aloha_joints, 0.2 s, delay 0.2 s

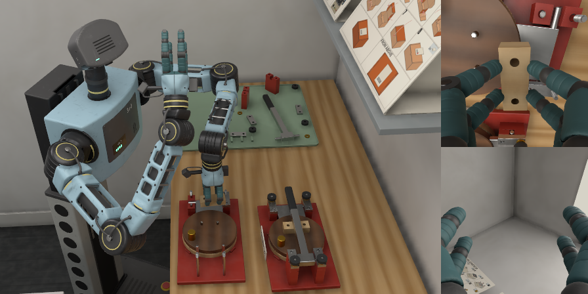R joints 66 27 -25 111 -1 28 120, 350 -69 679, -25 60 76, 29 -70 65, 99, tips 19 -58 131, 19 58 131, -19 58 131, -19 -58 131. L joints 95 18 -96 100 94 -86 20, 413 0 116, -1 1 -100, -48 88 2, 23, tips 18 20 130, 19 -20 131, -19 -19 131, -19 21 130. Torso joints 726. Base. Camera 876 -1110 1282, -28 73 -63, 93 36 0
[1.650, 0.313, -1.673, 1.742, 1.639, -1.495, 0.355, 0.21, 0.018, 0.020, 0.130, 0.019, -0.020, 0.131, -0.019, -0.019, 0.131, -0.019, 0.021, 0.130, 1.148, 0.478, -0.445, 1.938, -0.014, 0.497, 2.096, 0.89, 0.019, -0.058, 0.131, 0.019, 0.058, 0.131, -0.019, 0.058, 0.131, -0.019, -0.058, 0.131, 0.726, 0.000, 0.000, 0.000]

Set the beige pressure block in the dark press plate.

[1.608, 0.104, -1.687, 1.522, 1.609, -1.460, 0.254, 0.08, 0.018, -0.002, 0.121, 0.019, 0.013, 0.113, -0.019, 0.014, 0.113, -0.019, -0.012, 0.114, 1.140, 0.480, -0.445, 1.945, -0.016, 0.499, 2.093, 0.89, 0.019, -0.058, 0.131, 0.019, 0.058, 0.131, -0.019, 0.057, 0.131, -0.019, -0.058, 0.131, 0.729, 0.000, 0.000, 0.000]
